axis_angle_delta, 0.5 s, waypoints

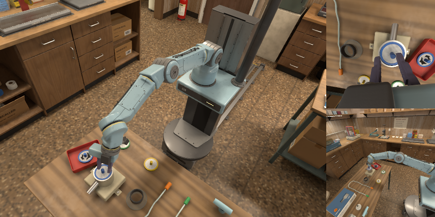R 845 29 940, 35 12 -93, 35 -94 1, 32. Base. Camera 1064 380 1706, -58 -37 -72, -61 79 9

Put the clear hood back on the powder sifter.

position: -2.9 14.7 -0.2; rotation: 0.39 -0.92 -0.01 8.4; gripper: 7.0
base: 0.0 0.0 0.0
